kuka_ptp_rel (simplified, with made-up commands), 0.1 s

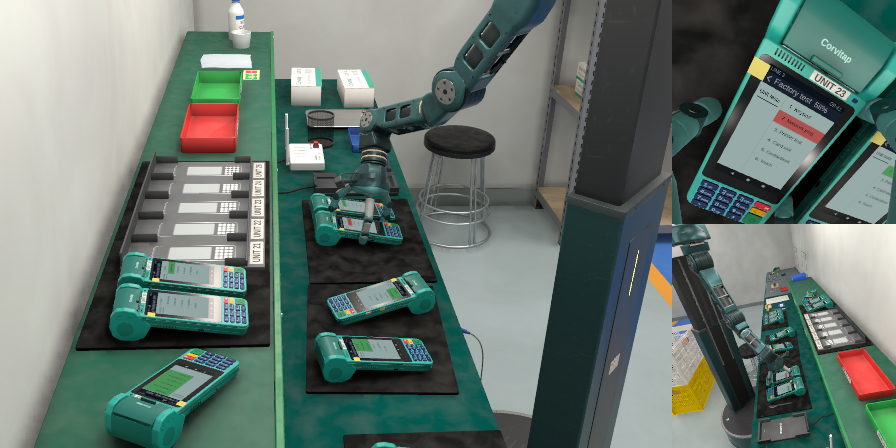R joints 6 25 40 31 -94 30, 459 34 36, 12 12 -99, 70 -72 0, 123, tips 0 -67 153, 62 36 152, -61 35 153. Torso joints 813. Base. Camera -590 1439 906, 56 -70 -44, -77 -63 3

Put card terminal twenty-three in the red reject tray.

PTP_REL {A1 -0.02, A2 0.21, A3 -0.44, A4 -0.01, A5 0.18, A6 -0.08}
GRIP(102.1)
SET_thumb({thumb_x 0.0, thumb_y 3.5, thumb_z -0.6})
SET_index({index_x -9.4, index_y -5.2, index_z 0.2})
SET_middle({middle_x 0.9, middle_y -0.5, middle_z 0.0})
